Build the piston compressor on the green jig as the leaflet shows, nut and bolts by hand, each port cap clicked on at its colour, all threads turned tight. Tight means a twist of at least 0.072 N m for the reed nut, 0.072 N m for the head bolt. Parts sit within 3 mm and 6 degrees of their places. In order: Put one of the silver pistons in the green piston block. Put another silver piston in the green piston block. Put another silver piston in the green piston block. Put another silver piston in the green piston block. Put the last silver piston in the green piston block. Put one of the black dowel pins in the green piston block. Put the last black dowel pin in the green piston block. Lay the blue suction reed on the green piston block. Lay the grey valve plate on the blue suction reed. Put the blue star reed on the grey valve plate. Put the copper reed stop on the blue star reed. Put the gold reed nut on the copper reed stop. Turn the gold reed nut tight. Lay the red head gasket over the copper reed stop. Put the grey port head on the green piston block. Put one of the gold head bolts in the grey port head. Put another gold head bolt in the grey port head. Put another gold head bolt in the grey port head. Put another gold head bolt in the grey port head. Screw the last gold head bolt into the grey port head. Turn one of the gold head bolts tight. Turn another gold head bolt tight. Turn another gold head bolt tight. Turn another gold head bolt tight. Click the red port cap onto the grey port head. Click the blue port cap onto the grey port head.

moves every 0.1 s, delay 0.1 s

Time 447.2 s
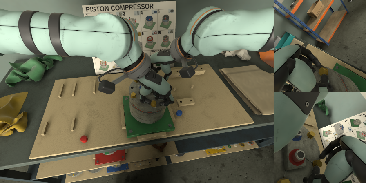C552 R516569325500600500416500555011t514523591i515556591m505536562e602514282 L513569300500600500401500512011t514477591i514444592m505463562e419518294 E499537

R499498498500455500500 L499498499500467500500
R498499498500455501500 L498498499500466500500
R498499499500459501500e478517518 L499498499500469499500
R499499499500476500500 L500498499500482499500
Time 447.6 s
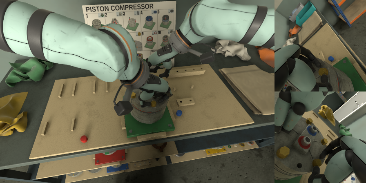C552 R516569325500600500401500490011t514523591i515556591m505536562e598525289 L512569300499600500408499462011t514477591i514444592m505463562e421503288 E499537

hold
hold
Rt500503500i500497500 Lt500497500i500504500
R499499499500500500500t500504500i500495500 Lt500495500i500505500
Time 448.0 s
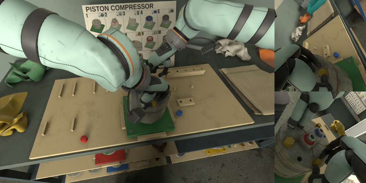C552 R515569325500600500405500469010t514523591i515556591m505536562e595527291 L513569300500600500415500448011t514477591i514444592m505463562e423500287 E499537

Rt500504500 Li501505500
Rt500500499i501495500 Lt500501500i501506500
Rt500498499i501495500 Lt500502499i501506499
Ri501495500 L500499499i500506499
